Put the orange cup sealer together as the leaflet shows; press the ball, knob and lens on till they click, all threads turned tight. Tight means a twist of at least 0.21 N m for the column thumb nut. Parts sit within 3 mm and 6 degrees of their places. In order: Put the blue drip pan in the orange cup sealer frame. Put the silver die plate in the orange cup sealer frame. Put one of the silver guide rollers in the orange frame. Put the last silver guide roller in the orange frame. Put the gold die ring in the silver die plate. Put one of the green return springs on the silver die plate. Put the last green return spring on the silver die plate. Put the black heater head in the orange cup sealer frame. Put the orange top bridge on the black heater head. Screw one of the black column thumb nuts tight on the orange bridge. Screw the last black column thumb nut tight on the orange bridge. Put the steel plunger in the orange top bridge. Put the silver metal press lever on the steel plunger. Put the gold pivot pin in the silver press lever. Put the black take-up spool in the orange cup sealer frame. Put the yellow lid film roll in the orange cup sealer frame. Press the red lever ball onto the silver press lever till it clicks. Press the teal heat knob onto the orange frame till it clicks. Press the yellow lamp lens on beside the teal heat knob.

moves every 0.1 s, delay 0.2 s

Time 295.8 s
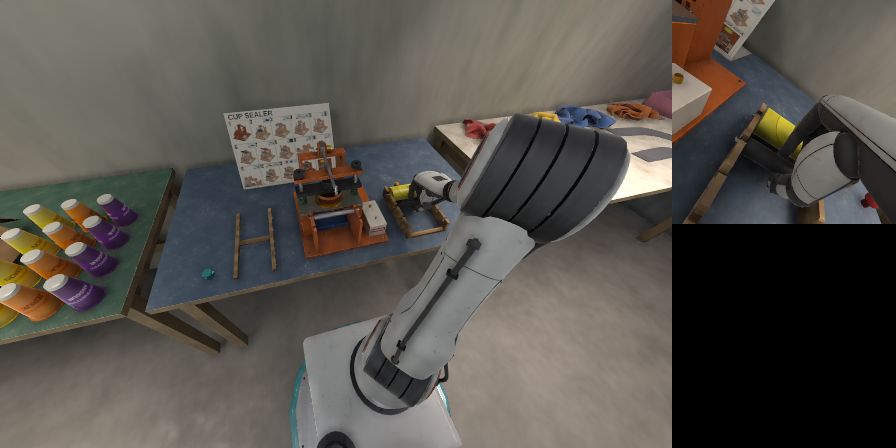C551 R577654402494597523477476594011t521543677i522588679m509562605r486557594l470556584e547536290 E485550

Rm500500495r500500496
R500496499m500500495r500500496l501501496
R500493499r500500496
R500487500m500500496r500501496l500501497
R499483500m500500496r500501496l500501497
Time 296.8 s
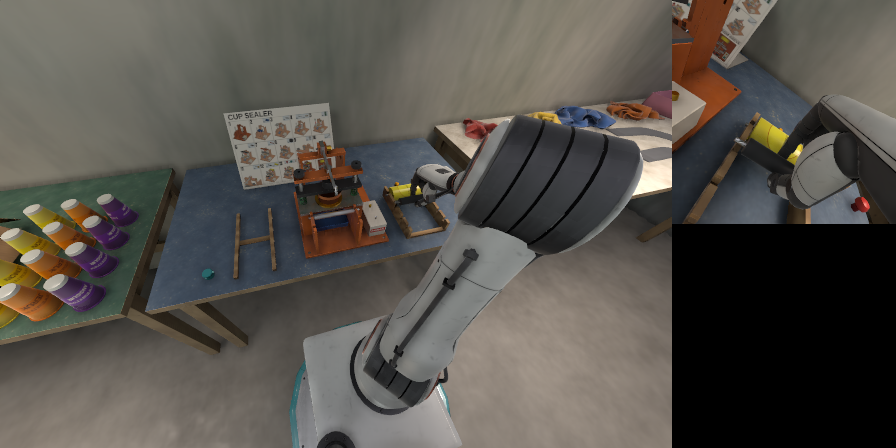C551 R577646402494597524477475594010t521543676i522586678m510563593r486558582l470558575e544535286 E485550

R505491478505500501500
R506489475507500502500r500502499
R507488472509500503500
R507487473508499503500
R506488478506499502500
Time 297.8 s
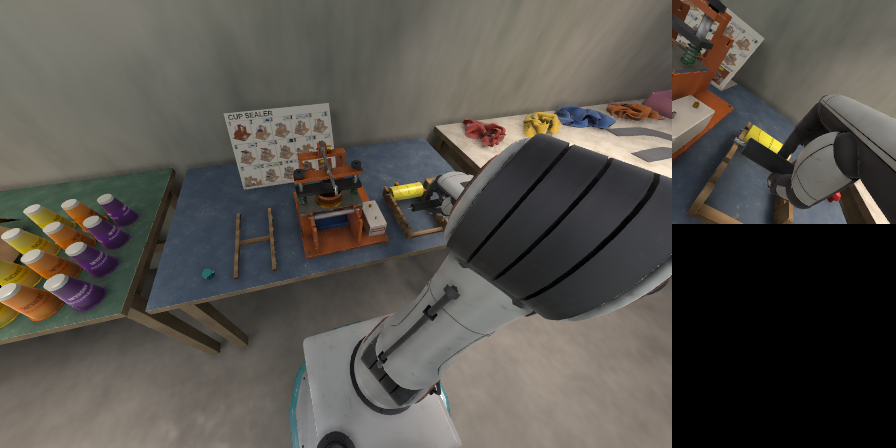C551 R581635383490590543478456587010t521543676i522586678m510564589r486561580l469559573e537532273 E485550

hold
R500500500
hold
R500500500
hold
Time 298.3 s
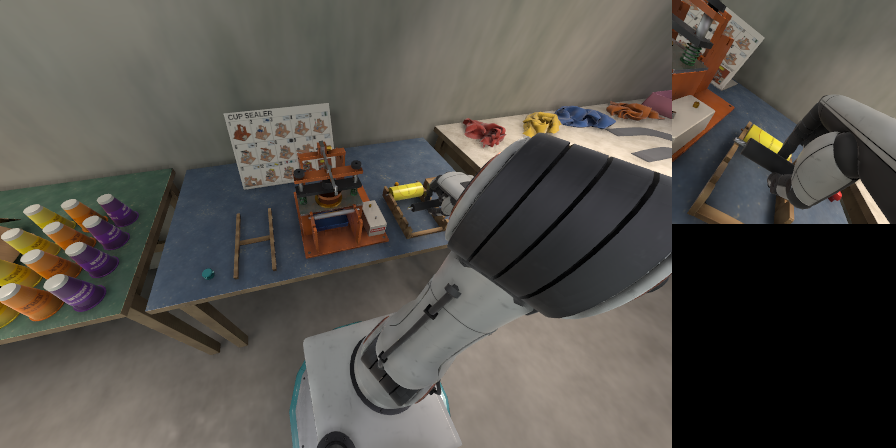C551 R581636383489590542478457587010t521543676i522586678m510564589r486561580l469559573e537532273 E485550

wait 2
B499502500
B496509500
B492519500
B488529500
B484538500
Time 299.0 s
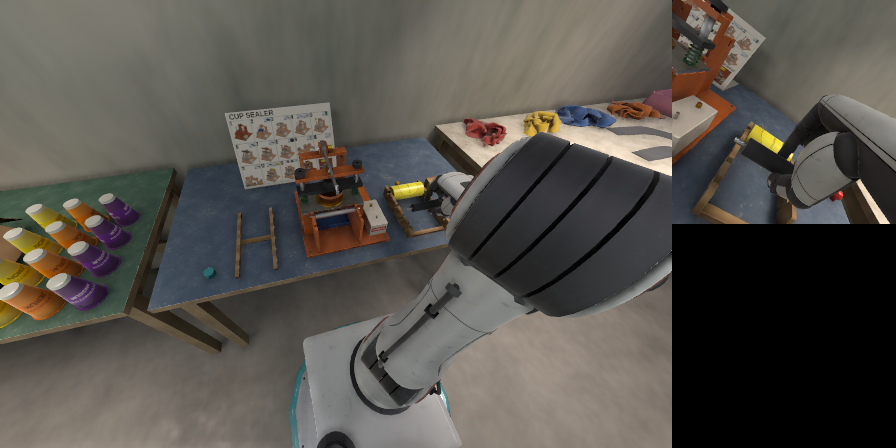C551 R581636383489590542478457587010t521543676i522586678m510564589r486561580l469559573e538532273 E485550

B481546500
B478552500
B476556500
B475559500
B474561500
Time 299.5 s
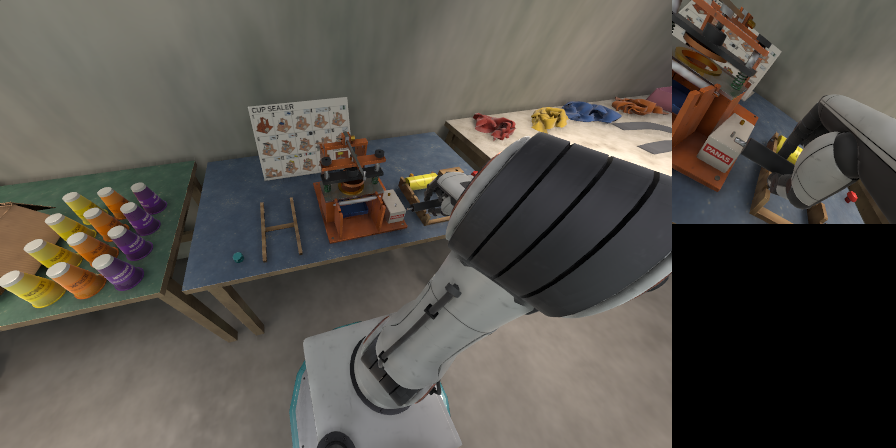C551 R581636383489590542478457587010t521543676i522586678m510564589r486561580l469559573e540532275 E485550

B474562500
B474561500
B476557501
B478551501
B481544500
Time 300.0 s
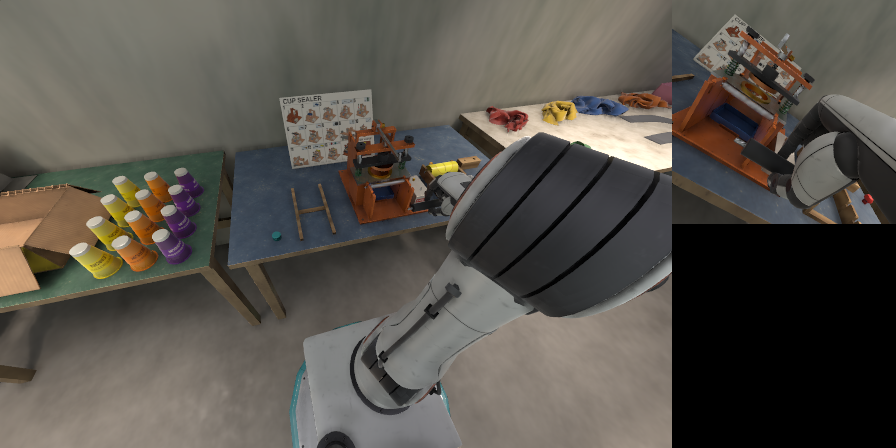C551 R582636383489590542478457587010t521543676i522586678m510564589r486561580l469559573e540532275 E485550

B484538500
B488529500
B492519500
B496509500
hold
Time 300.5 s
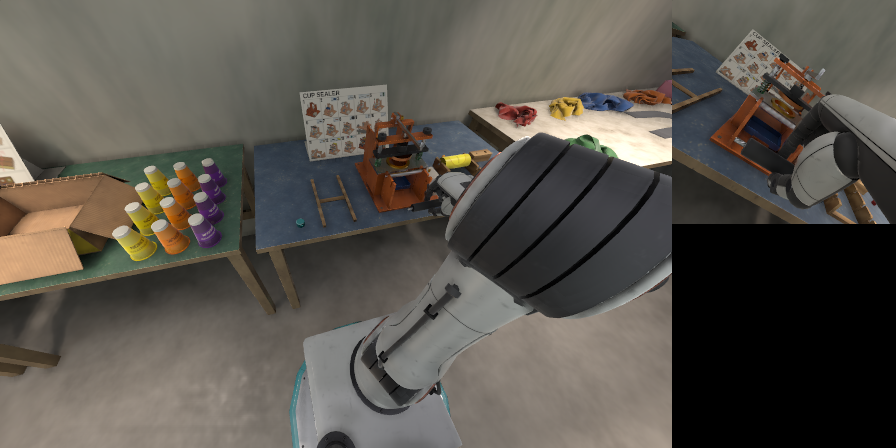C551 R582635383490590542478456587010t521543676i522586678m510564589r486561580l469559573e539532274 E485550

hold
hold
hold
R497492508503500501500
R495484517506500502500
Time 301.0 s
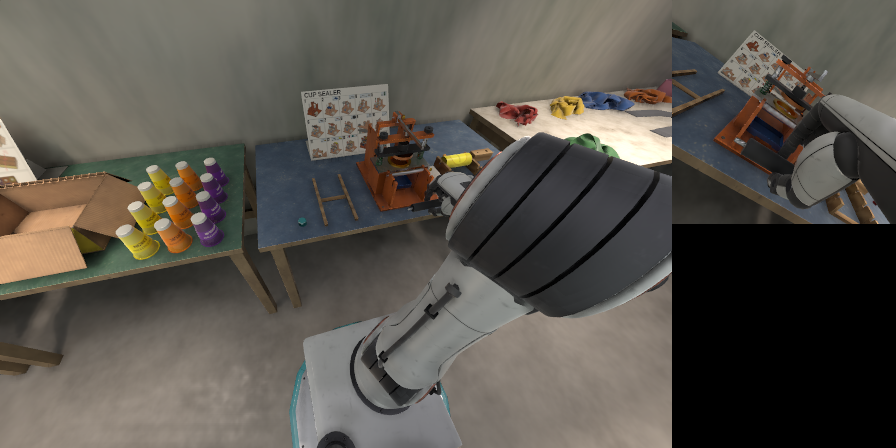C551 R581636383489590542478457587010t521543676i522586678m510564589r486561580l469559573e538532273 E485550

R492480523508500502500
R490479525510501503500
R491483524510501503500
R492488521509501502500
R493491519508500502500
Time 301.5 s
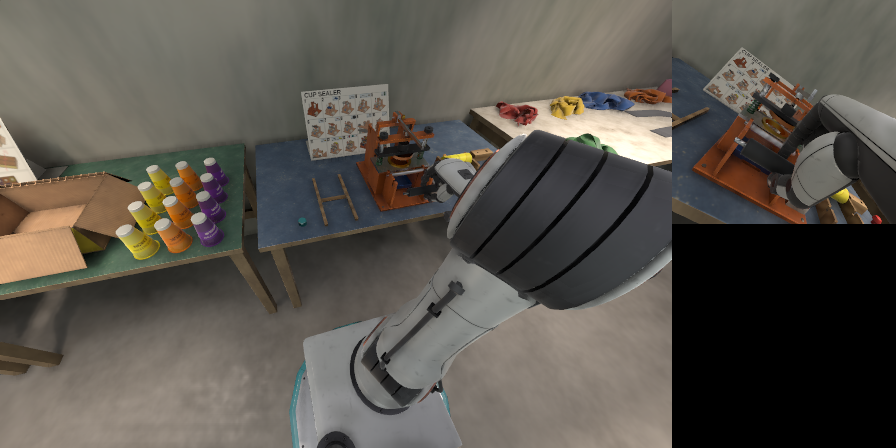C551 R578627394486584553481445581010t521543676i522586678m510564589r486561580l469559573e538532274 E485550

R494493517507500502500
R495499517
R495506516
R496508514
R496506511501500500500
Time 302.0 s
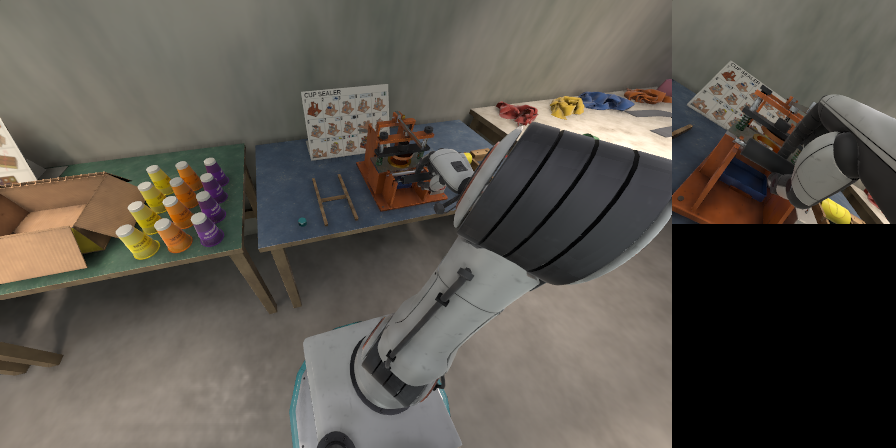C551 R574624405484577561482437575011t521543676i522586678m510564589r486561580l469559573e541533279 E485550

R498503506
hold
hold
hold
hold
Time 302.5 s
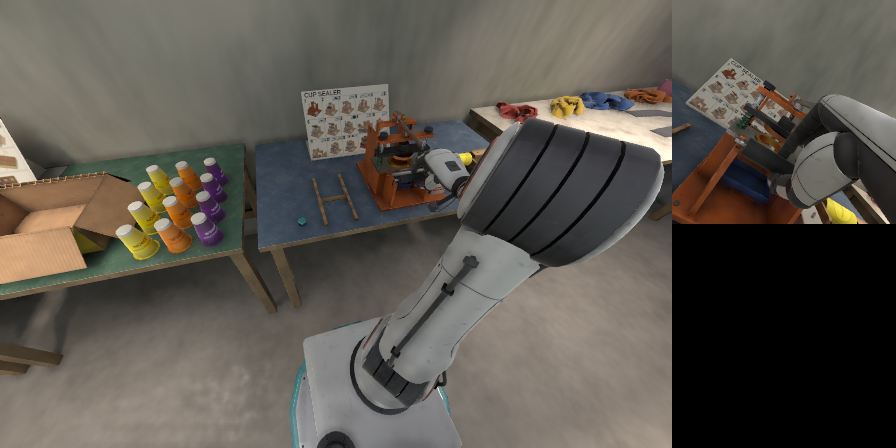C551 R573627409484577562482436575011t521543676i522586678m510564589r486561580l469559573e544534283 E485550

hold
R500498500
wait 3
R499500500
R499500502
R499501504
R499501505
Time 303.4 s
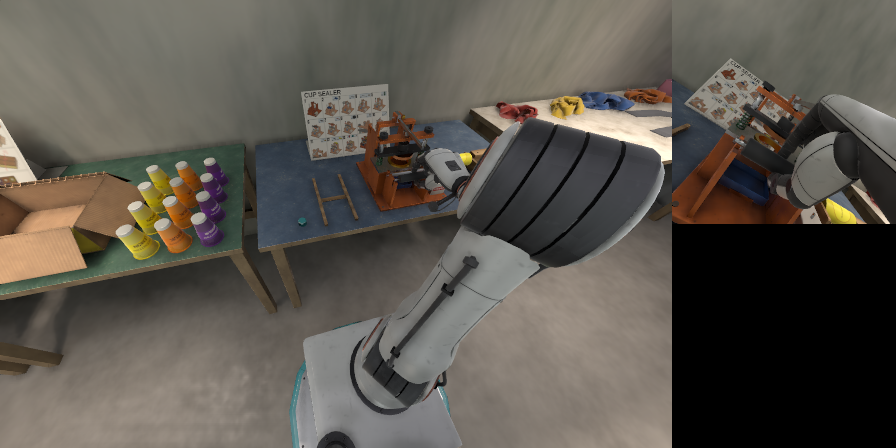C551 R573627409484577562482436575011t521543676i522586678m510564589r486561580l469559573e544534283 E485550

R499502504t502515496
R499502504
R498502504
R499502503
R499503501
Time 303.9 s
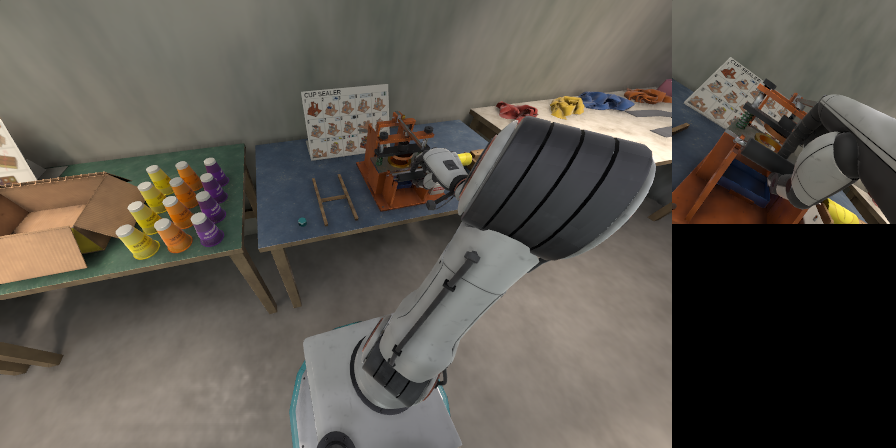C551 R573628412484577562482436575010t521543676i522586678m510564589r486561580l469559573e545535285 E485550

R499504500501500500500
R499504499
R500505499
R500505499
R500505500
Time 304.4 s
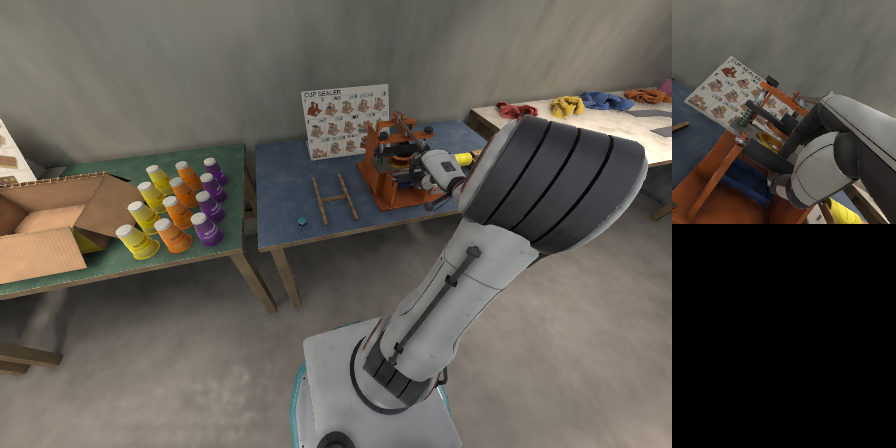C551 R572630413484576562482436574010t522543676i522586678m510564589r486561580l469559573e547535287 E485550

R500504500
R499504499
R499504499
R500505499
R500505499
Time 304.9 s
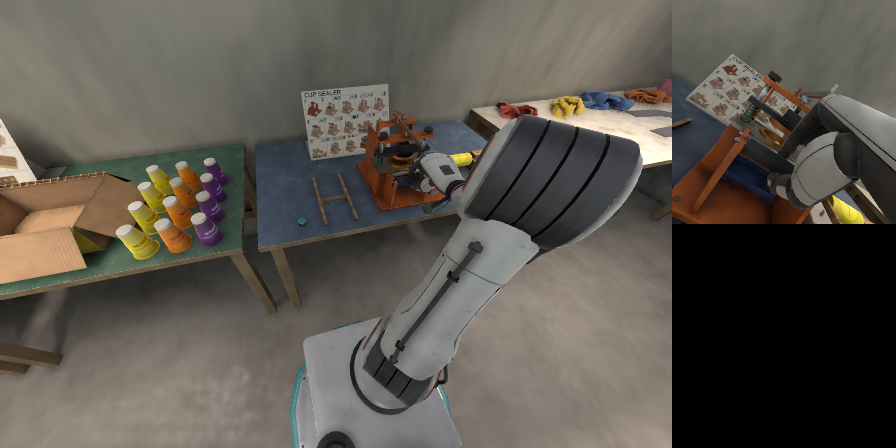C551 R572633413484576562482436574010t522543676i522586678m510564589r486561580l469559573e548536289 E485550

R500504499
R500504500
R500505500
R499503499
R499501499
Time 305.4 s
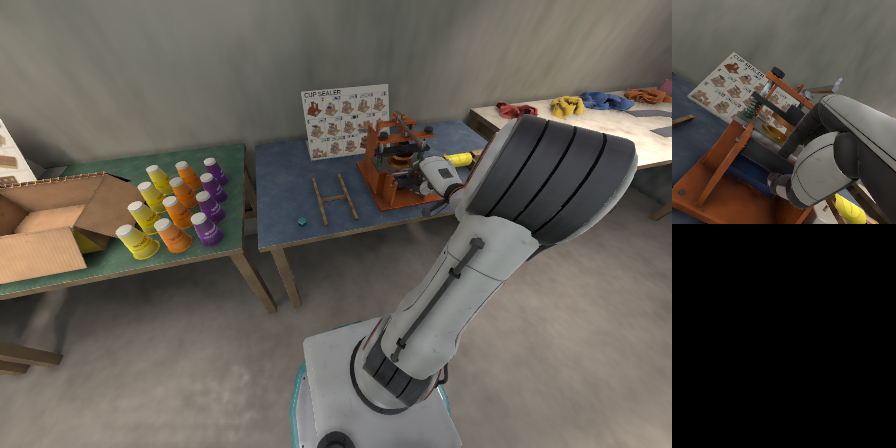C551 R573636413484576562482436574010t522543676i522586678m510564589r486561580l469559573e549537290 E485550

hold
hold
Rt501507498i501493498
Rt500499500i500499500
Ri500501500
Rt500498500i500501500
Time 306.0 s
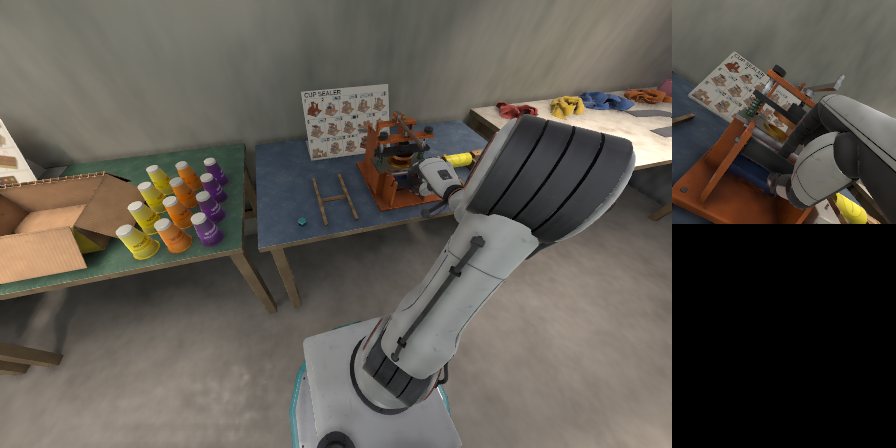C551 R572637413484576562482436574011t522543676i522587678m510564589r486561580l469559573e549537291 E485550

Rt500498500i500502500
Rt500497500i500502500
Rt500496500i499507499m500499506r500499502l501498503
Ri499506500r500497509l500498504
Rm500497507r500499507l501497508
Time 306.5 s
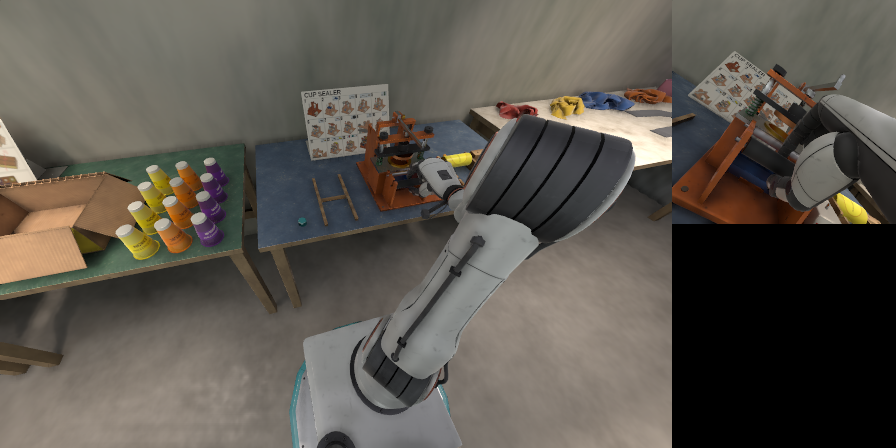C551 R572637413484577562482436574017t521539676i522592678m510563591r486560580l469559573e549537291 E485550

Rm499499508r500499503l500499505
R500497498m499500507r500500503
R501492495m499502505l500500502
R502487493i500499500m500500503r500500503l501500502
R502484491m500500503r500500503l501500502
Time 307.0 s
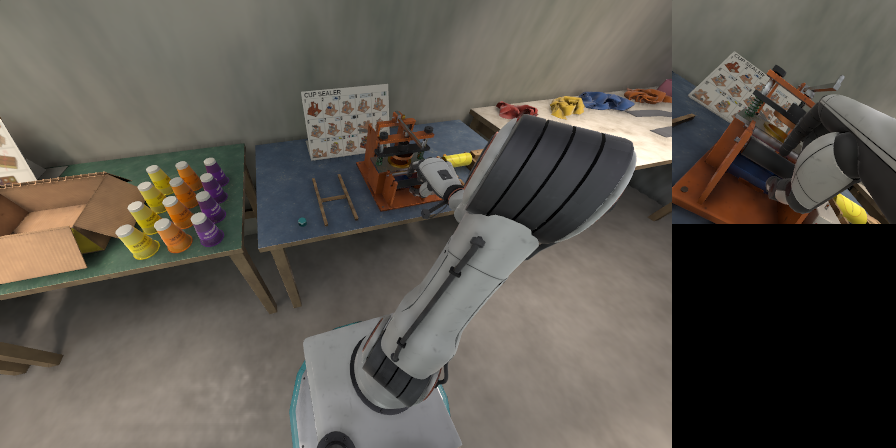C551 R573636412484576562482436574021t521537676i521597678m509561602r486558589l469556581e549536290 E485550

R504485491499500500500r500500503l501500502
R507487491497500499500m500501502
R510489493495500498500r500499502l500499502
R513489494494500498500
R516490495491500498500
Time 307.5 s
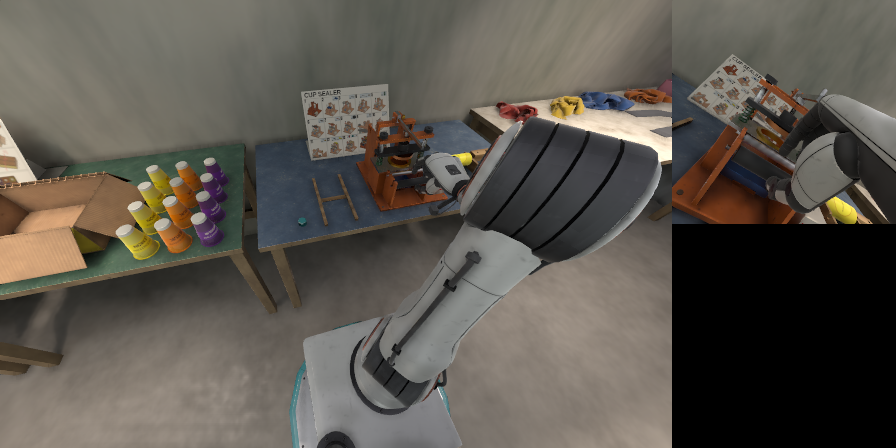C551 R575629408485578560482438576021t521537676i521597678m509561605r486558593l470556584e545534284 E485550

R518488495489499497500
R518485497487499497500l501500500
R517483499486500496500
R514483501486500496500
R509487501488500496500
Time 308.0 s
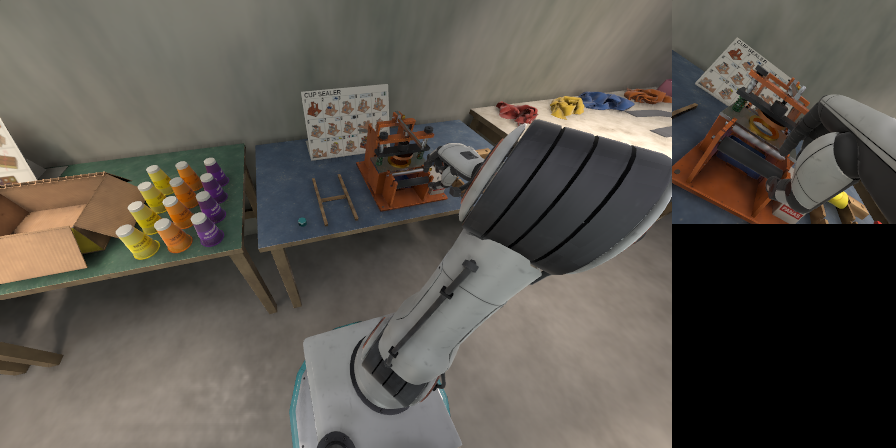C551 R584624405488589544479455586021t521537676i521596678m509562605r486557594l470555585e544534281 E485550

R505492500492501497500
R502496500
hold
hold
hold
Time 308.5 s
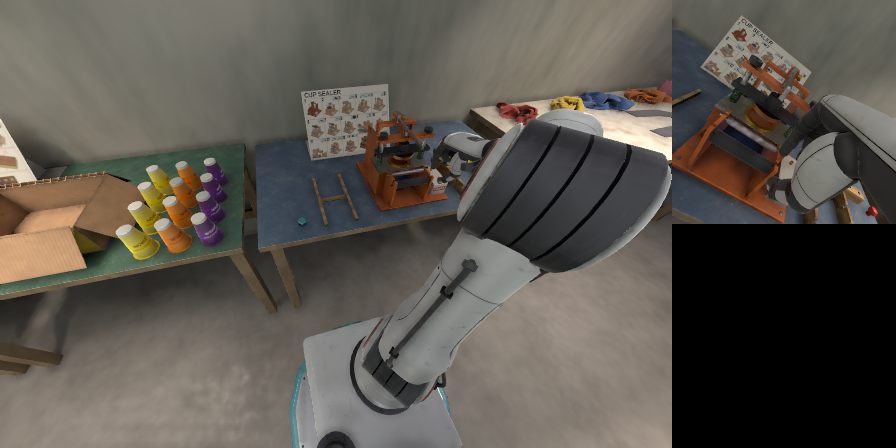C551 R589619405492595530478469592021t521537676i521596678m509562605r486557594l470555585e543534282 E485550

B502498500
B507493500
B515486500
B523478500
B530471500
B536464500
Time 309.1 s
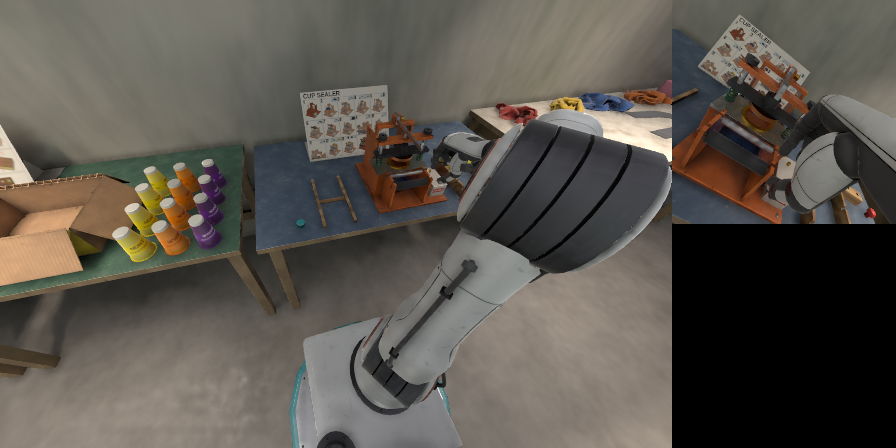C551 R589619405493595531477469592021t521537676i521596678m509562605r486557594l470555585e543534282 E485550

B541460500
B544457500
B546455500
B547454500
B547454500
